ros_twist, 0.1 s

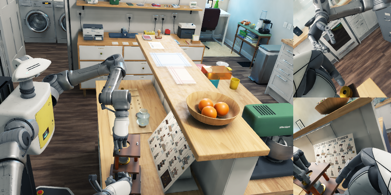R 524 -360 1090, -29 82 -50, 94 33 0, 19, tips 16 33 134, 25 69 135, 6 68 135, -11 69 131. L 511 -179 1080, -1 1 -100, -12 99 1, 17, tips 15 -28 134, 16 -74 135, 7 -48 69, -11 -46 62. Base. Camera 591 -1080 1888, 3 86 -50, 100 1 8

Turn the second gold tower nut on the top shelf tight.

right_twist: {linear: {x: 0.000, y: 0.000, z: 0.000}, angular: {x: 0.00, y: 0.00, z: 0.00}}
right_gripper: {position: 0.019}
right_thumb: {thumb_x: 0.000, thumb_y: 0.000, thumb_z: 0.000}
right_index: {index_x: 0.000, index_y: 0.000, index_z: 0.000}
right_middle: {middle_x: 0.000, middle_y: 0.000, middle_z: 0.000}
right_ring: {ring_x: 0.000, ring_y: 0.000, ring_z: 0.000}
left_twist: {linear: {x: 0.000, y: 0.000, z: 0.000}, angular: {x: -0.03, y: 0.01, z: 1.84}}
left_gripper: {position: 0.017}
left_thumb: {thumb_x: 0.000, thumb_y: 0.000, thumb_z: 0.000}
left_index: {index_x: 0.000, index_y: 0.000, index_z: 0.000}
left_middle: {middle_x: 0.000, middle_y: -0.006, middle_z: 0.017}
left_ring: {ring_x: 0.000, ring_y: 0.010, ring_z: 0.013}
cmd_vel: {linear: {x: 0.000, y: 0.000}, angular: {z: 0.00}}
